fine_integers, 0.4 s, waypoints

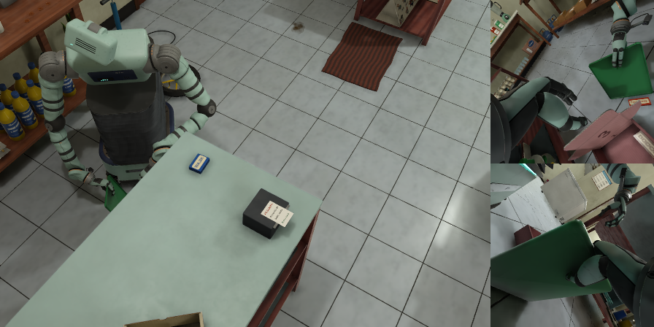R 380 -128 200, 37 38 -85, 25 84 48, 0, tips 7 35 103, 18 42 105, 3 47 106. L 447 84 377, -1 0 -100, -55 84 1, 35, tips 13 -15 104, 18 -63 105, 4 -63 105. Base. Camera 1714 364 2180, -59 8 -80, 12 99 2
38014,-12782,20017,4809,27093,6471,0,658,3549,10271,1792,4233,10464,285,4667,10554,44743,8386,37674,8966,-29970,-63,3533,1262,-1543,10431,1777,-6334,10514,393,-6339,10468,0,0,0

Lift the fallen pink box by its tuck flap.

38043,-12633,19582,4799,27126,6389,0,1683,6424,8685,1593,2418,9361,398,3345,9857,45053,8556,36863,8967,-29958,-88,3538,1274,-1519,10432,1771,-6357,10532,394,-6356,10473,8,-7,4
